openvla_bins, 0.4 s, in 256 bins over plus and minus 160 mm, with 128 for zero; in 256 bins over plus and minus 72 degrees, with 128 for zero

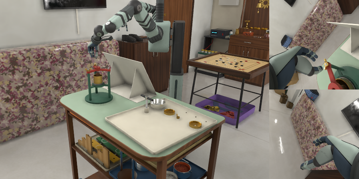R -113 -578 2293, -2 93 35, -94 -14 31, 74, tips 13 -4 105, 20 83 105, 5 83 105, -8 34 55. L -267 -222 1577, -1 93 37, 65 28 -70, 28, tips 13 -19 104, 20 -60 105, 5 -59 106, -9 -34 55. Base. Camera 635, 0 -93 -36

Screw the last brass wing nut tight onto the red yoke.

128 128 129 128 128 128 235 128 128 128 128 128 128 128 128 128 128 128 128 128 128 128 128 128 128 88 128 128 128 128 128 128 128 128 128 128 128 128 129 129 143
